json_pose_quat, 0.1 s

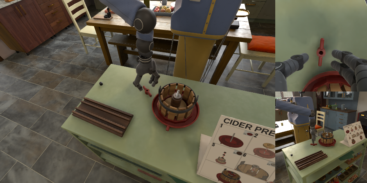R 667 -162 73, 0 0 -100, -83 56 0, 55, tips 0 -42 177, 15 35 178, -15 36 178. Camera 1145 64 652, -55 -34 -77, -43 90 -9
{"arm": {"position": [0.667, -0.162, 0.073], "rotation": [0.002, -0.472, 0.882, 0.000], "gripper": 0.055, "thumb": [0.000, -0.042, 0.177], "index": [0.015, 0.035, 0.178], "middle": [-0.015, 0.036, 0.178]}}

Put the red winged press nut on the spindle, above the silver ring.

{"arm": {"position": [0.667, -0.163, 0.069], "rotation": [0.002, -0.470, 0.883, 0.000], "gripper": 0.044, "thumb": [0.000, -0.037, 0.176], "index": [0.015, 0.030, 0.178], "middle": [-0.015, 0.030, 0.178]}}
